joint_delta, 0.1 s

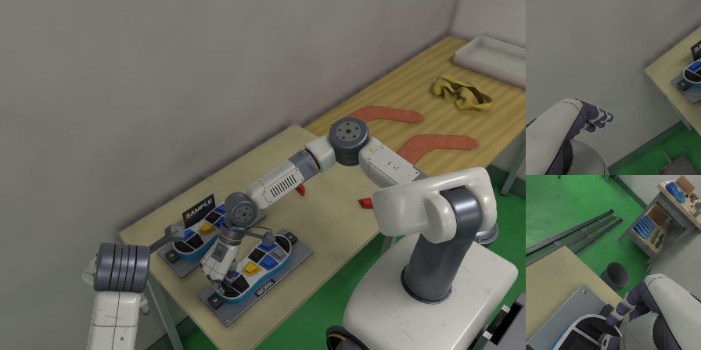R joints 97 10 -110 88 123 -40 -38, 466 130 54, -2 1 -100, -17 99 2, 2, tips 15 35 125, 16 60 126, 6 45 63, -10 43 56, -22 42 51. L joints 100 78 -61 119 86 -95 40, 452 349 312, 0 0 -100, -100 0 0, 96, tips 15 12 123, 21 -106 124, 4 -106 125, -13 -107 122, -28 -104 102. Torso joints 658. Camera -57 443 1010, 55 -48 -68, -69 -73 -4

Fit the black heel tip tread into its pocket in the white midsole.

R492498498494496502497498t501513496i502486495m500499501r500500500l500500500 L499499499498499501499500
